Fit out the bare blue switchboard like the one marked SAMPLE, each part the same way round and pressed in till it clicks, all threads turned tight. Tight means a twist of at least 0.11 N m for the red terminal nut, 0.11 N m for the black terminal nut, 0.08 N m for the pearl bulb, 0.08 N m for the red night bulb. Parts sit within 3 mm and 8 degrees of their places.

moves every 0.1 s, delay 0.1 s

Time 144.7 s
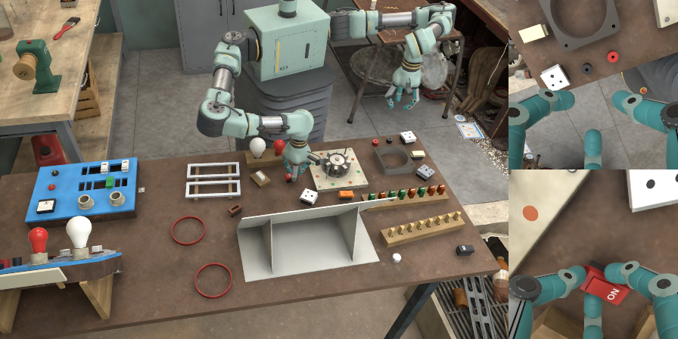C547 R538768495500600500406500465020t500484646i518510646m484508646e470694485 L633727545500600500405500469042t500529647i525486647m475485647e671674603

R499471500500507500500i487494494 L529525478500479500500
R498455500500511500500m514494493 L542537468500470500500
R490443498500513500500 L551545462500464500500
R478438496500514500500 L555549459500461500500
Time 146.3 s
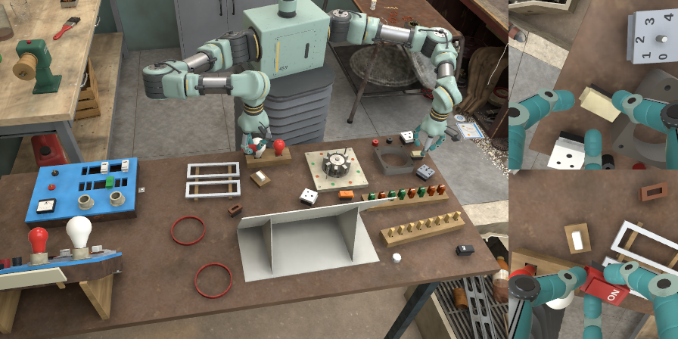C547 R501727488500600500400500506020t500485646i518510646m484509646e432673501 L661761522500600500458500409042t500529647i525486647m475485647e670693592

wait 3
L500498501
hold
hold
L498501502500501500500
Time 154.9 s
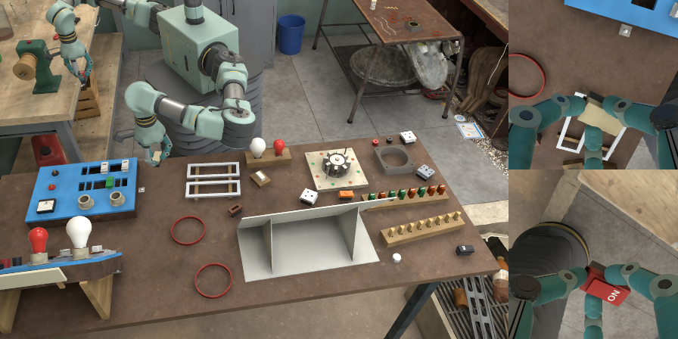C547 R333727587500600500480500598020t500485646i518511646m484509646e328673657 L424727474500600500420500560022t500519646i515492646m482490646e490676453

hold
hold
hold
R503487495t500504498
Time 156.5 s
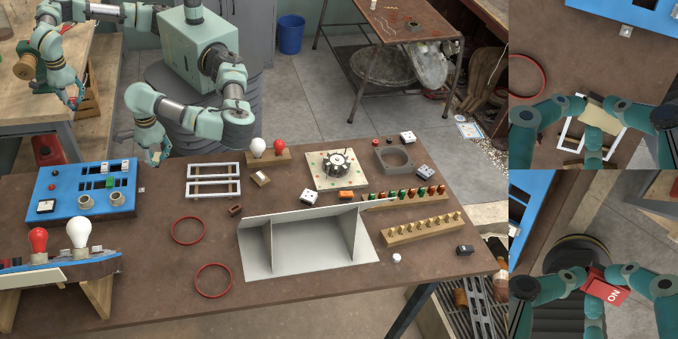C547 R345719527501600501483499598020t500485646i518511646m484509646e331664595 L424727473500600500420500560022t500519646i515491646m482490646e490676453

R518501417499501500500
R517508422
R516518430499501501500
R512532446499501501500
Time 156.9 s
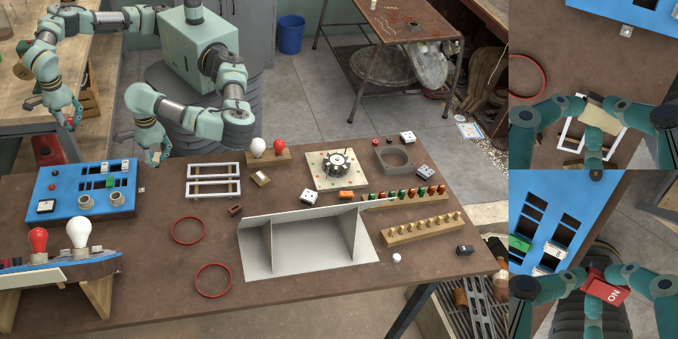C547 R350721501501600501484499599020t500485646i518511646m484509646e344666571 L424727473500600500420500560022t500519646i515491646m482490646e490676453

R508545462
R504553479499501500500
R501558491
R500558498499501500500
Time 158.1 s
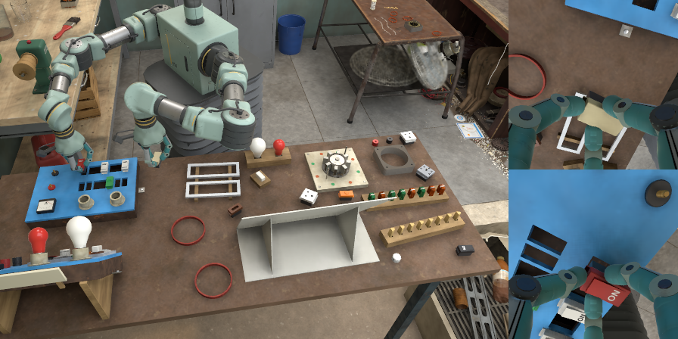C547 R352754491501600501485499599020t500485646i518511646m484509646e349687561 L424727473500600500420500560022t500519646i515491646m482490646e490676453

hold
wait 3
R500498503
hold
hold
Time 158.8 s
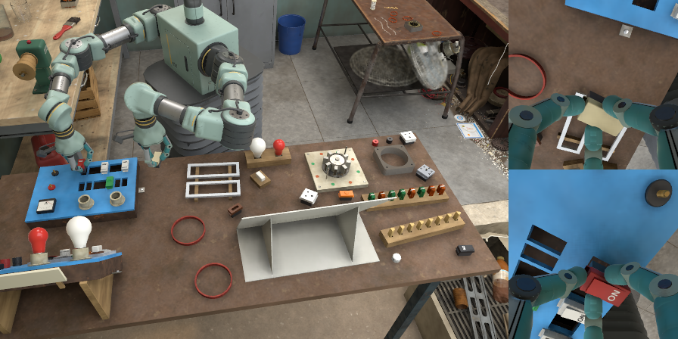C547 R352754491501600501485499599020t500485646i518511646m484509646e349687561 L424727473500600500420500560022t500519646i515491646m482490646e490676453

hold
R501499502500501501500i484495492
R501500502499501502500
R501502502
R500505502
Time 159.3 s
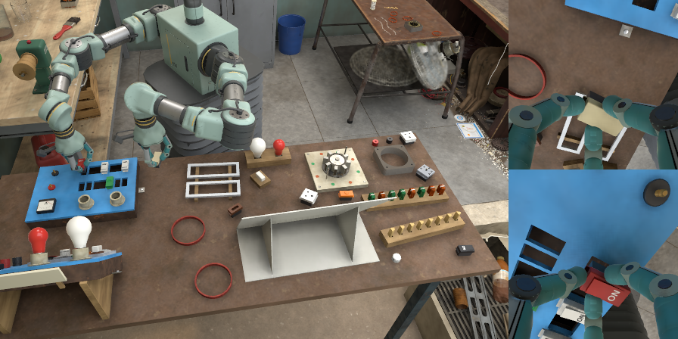C547 R352754491500600500486500599020t500485646i518511646m484509646e349687562 L424727473500600500420500560022t500519646i515491646m482490646e490676453

R500506502
R500506502
R500505502
R501504502
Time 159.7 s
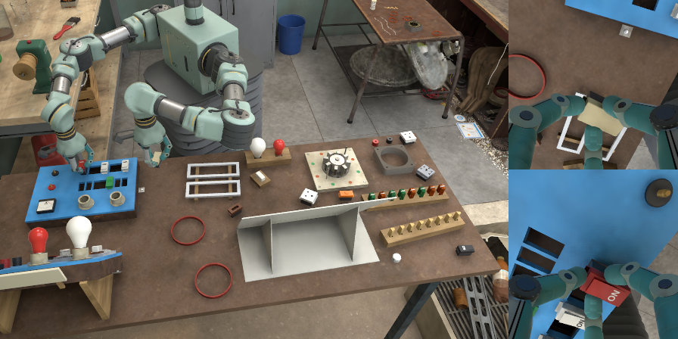C547 R352756491499600500486500599020t500485646i518511646m484509646e349688562 L424727473500600500420500560022t500519646i515491646m482490646e490676453

hold
hold
hold
R500499502
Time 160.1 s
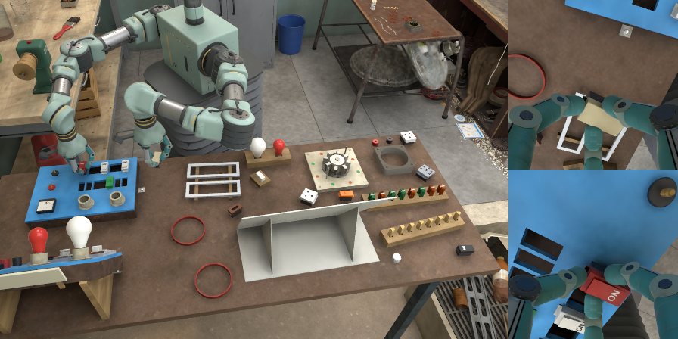C547 R352757491499600500486500599020t500484646i518511646m484509646e349689562 L424727473500600500420500560022t500519646i515491646m482490646e490676453

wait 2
R500502502
R500505502e502510498 Le498500500
R500508502
R500510502i484496493m517497493
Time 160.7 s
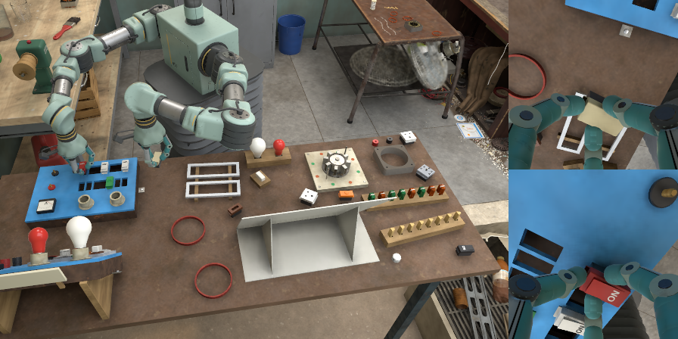C547 R352758491499600500486500599020t500484646i517510645m484509646e349690562 L424727473500600500420500560022t500519646i515491646m482490646e490675453

R500509502
hold
hold
hold
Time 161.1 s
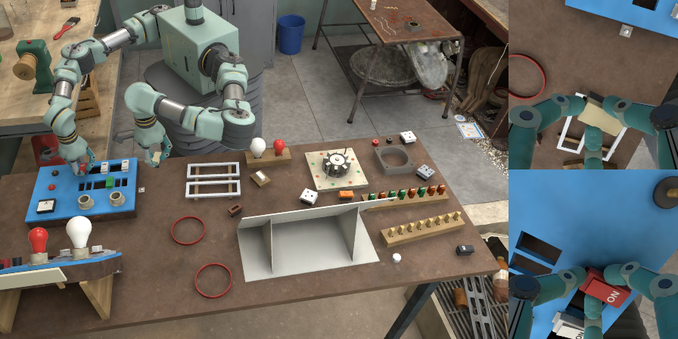C547 R352760491499600500486500599020t500484646i517510645m484509646e349692561 L424727473500600500420500560022t500519646i515491646m482490646e490675453

R500501502t500502499i492498497m509498497
R500500502t500501500i499500500m501500500
R500499502t500499500i501501500m499501500
Rt500497500i502502500m498502500
Rt500496500i503502500m497502500
R501498503t500496500i503502500
R501494502i502501500m498502500
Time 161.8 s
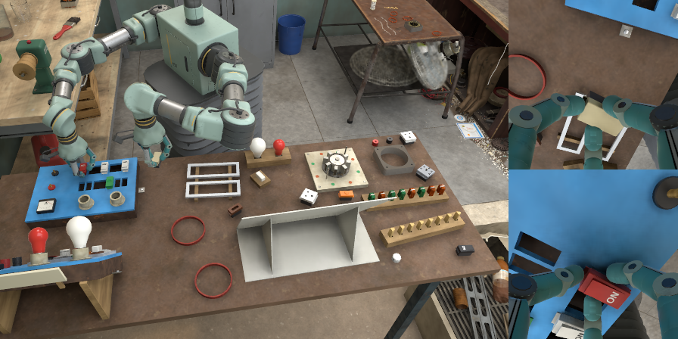C547 R352760491499600500486500599029t500480646i521512645m480511646e349692562 L424727473500600500420500560022t500519646i515491646m482490646e490675453

R501489502t500496500i499500500m499501500
R500484504i499499501
R499483507i499500501
R498486511i500500501m499501500
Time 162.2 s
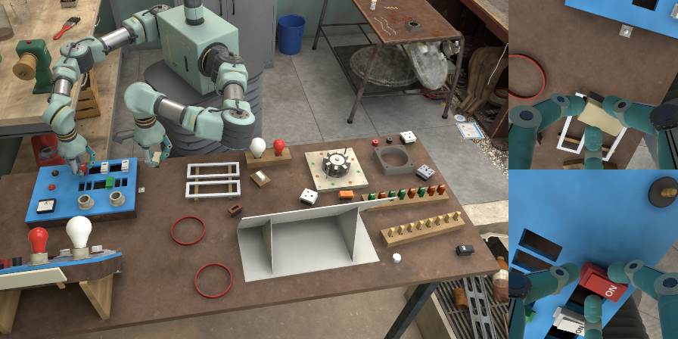C547 R352756492499600500486500599032t500476646i521512646m479512646e348690562 L424727473500600500420500560022t500519646i515491646m482490646e490675453

R498491513
R499495511i501500500
R500497507500500499500
hold
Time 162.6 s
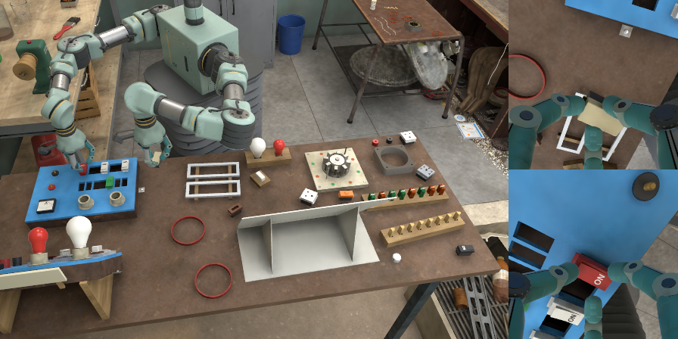C547 R351754495499600500486500599033t500476646i521512647m479513646e346688565 L424727474500600500420500560022t500519646i515491646m482490646e490675453

hold
R500499502
hold
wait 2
R501499502499508500500t500505500i496498500m504498500
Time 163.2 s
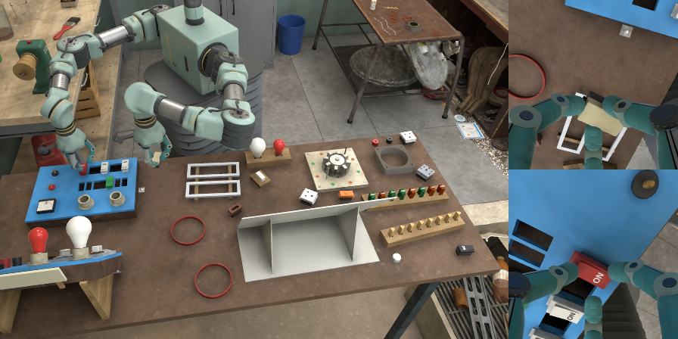C547 R351754495500600500486500599033t500476646i522512646m478513646e345688565 L424727473500600500420500560022t500519646i515491646m482490646e490675453

R502499502499516500500
R504498502500527500500i496498500m504498500
R505498502500534500500t500505500i496498500m504497500
R505498501500535500500i496498500m504497500
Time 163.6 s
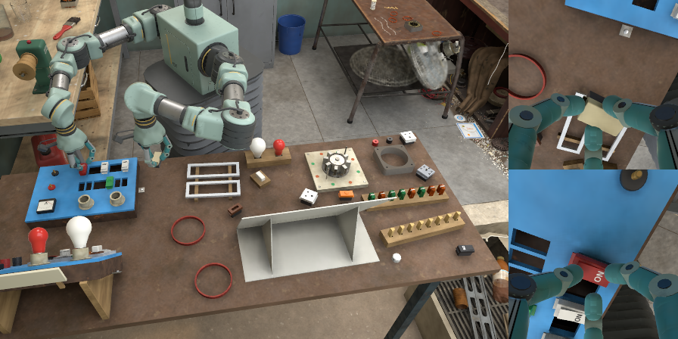C547 R352754495500600500509500600023t500481646i517510647m483510646e345689565 L424727473500600500420500560022t500519646i515491646m482490646e490675453

R505499501500531500500t500501500i499499500m501499500 Lt499491496i496504498
R503502502500521500500t500504499i494496498m505497498
R502506502t500501500i498499500m502499500
R501509502t500504499i495497498m505497498
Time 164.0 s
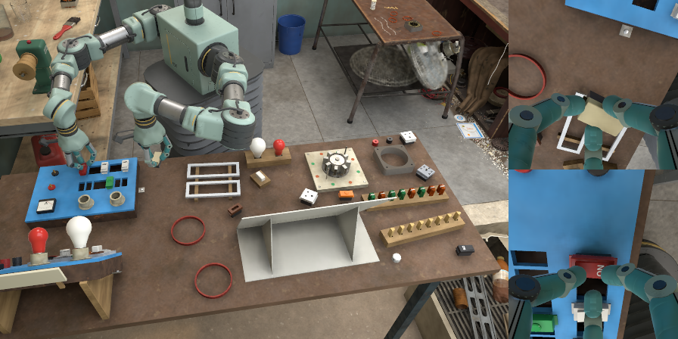C547 R353755495500600500535500594014t500485646i513507646m487508646e345690565 L424727473500600500420500560022t500519646i515491646m482490646e490675453

R500511502t500499501i501501501m499500501
R501512502t500498501m499501501
R501515503i502501501
R501517503t500496502
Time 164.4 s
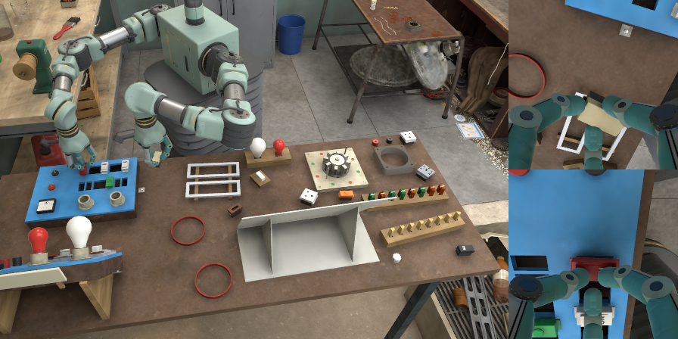C547 R353756494499600499536502593012t500487645i512507645m487508646e345691565 L424727474500600500420500560022t500519646i515491646m482490646e490675453

R500518503t500495502
Rt500495503i503502502
Rt500493504
Rt500491505i503501502
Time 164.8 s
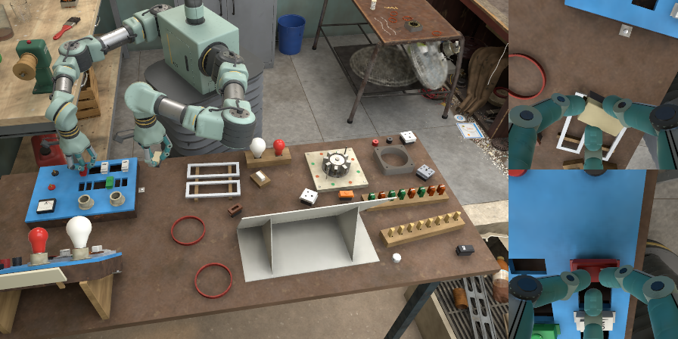C547 R353757494499600498536502593012t500489644i512508645m486508647e345692565 L424727474500600500420500560022t500519646i515491646m482490646e490675453

hold
Rt500489506i504501503
hold
R501512503t500482506i509504503m495503500
R501505503502500499500t500471505i518509502m488507500
R501495503t500458503i529515501m482510500
R500476501501501499500t500451502i534519500m482510500
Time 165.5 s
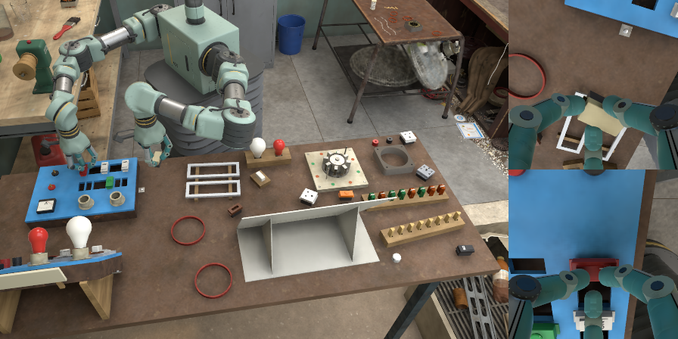C547 R353757495500600499537501593025t500483644i519510646m480512647e345692565 L424727474500600500420500560022t500519646i515491646m482490646e490676453

R500458500501501500500t500460500i520512499
R501438500t500500499i502502499
R502431502500501500500t500516500i493497500
R501428504500502500500t500518501i492496500
